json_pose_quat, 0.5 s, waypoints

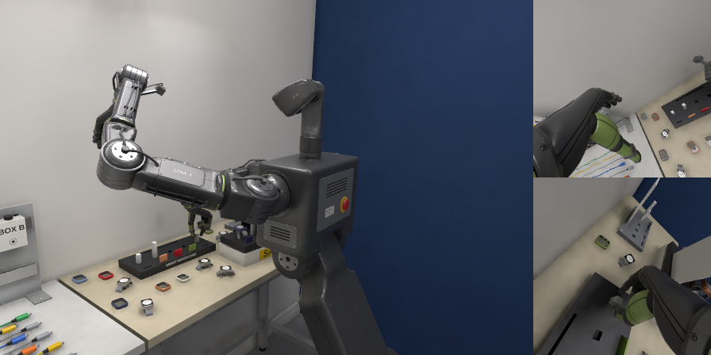R 572 -81 64, 0 11 -99, -6 -99 -11, 13, tips 15 27 124, 16 67 125, 6 43 74, -10 41 66, -21 39 59. L 498 291 462, 0 0 -100, -100 0 0, 96, tips 15 12 123, 21 -106 124, 4 -106 125, -13 -107 122, -28 -104 102. Base. Camera -532 947 657, 58 -78 -23, -80 -60 3
{"right": {"position": [0.572, -0.081, 0.064], "rotation": [0.057, -0.998, 0.031, 0.004], "gripper": 0.013, "thumb": [0.015, 0.027, 0.124], "index": [0.016, 0.067, 0.125], "middle": [0.006, 0.043, 0.074], "ring": [-0.010, 0.041, 0.066], "little": [-0.021, 0.039, 0.059]}, "left": {"position": [0.498, 0.291, 0.462], "rotation": [0.003, 0.707, -0.707, 0.000], "gripper": 0.096, "thumb": [0.015, 0.012, 0.123], "index": [0.021, -0.106, 0.124], "middle": [0.004, -0.106, 0.125], "ring": [-0.013, -0.107, 0.122], "little": [-0.028, -0.104, 0.102]}, "base": [0.000, 0.000, 0.000]}

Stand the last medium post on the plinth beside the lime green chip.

{"right": {"position": [0.572, -0.103, 0.126], "rotation": [0.041, -0.999, -0.030, 0.004], "gripper": 0.012, "thumb": [0.015, 0.028, 0.124]}}
